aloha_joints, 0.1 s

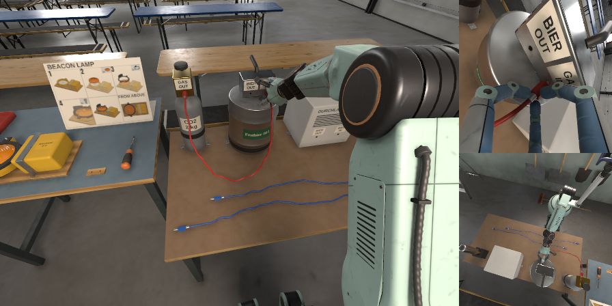R joints 10 27 86 50 14 3, 716 -83 319, 76 4 -65, 38 -84 39, 18, tips 0 -17 133, 15 8 133, -15 8 133. Torso joints 248. Base. Head -10 48. Camera 52 196 755, 66 -12 -74, -17 -98 0
[0.174, 0.471, 1.497, 0.875, 0.246, 0.047, 0.13, 0.000, -0.017, 0.133, 0.015, 0.008, 0.133, -0.015, 0.008, 0.133, 0.248, 0.000, 0.000, 0.000, -0.175, 0.837]

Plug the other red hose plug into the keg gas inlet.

[0.172, 0.477, 1.487, 0.858, 0.247, 0.066, 0.00, 0.000, -0.012, 0.133, 0.010, 0.006, 0.133, -0.010, 0.006, 0.133, 0.248, 0.000, 0.000, 0.000, -0.175, 0.837]
